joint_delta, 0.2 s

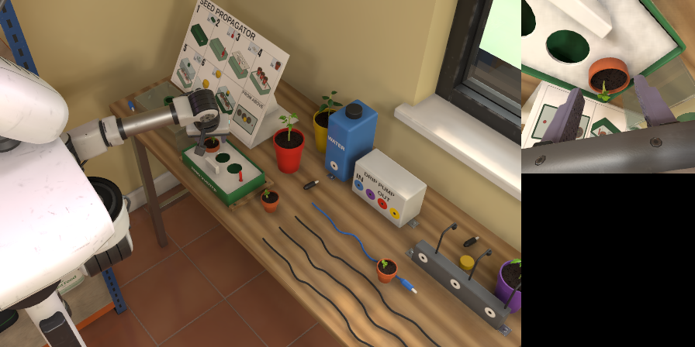R joints -90 77 89 109 126 89 105, 676 347 81, 22 35 -91, -85 53 -1, 57. Torso joints 619. Base. Camera 135 -712 1217, 37 56 -74, 82 -57 -2

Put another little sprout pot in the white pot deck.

R530521473526472546460500 B500500500
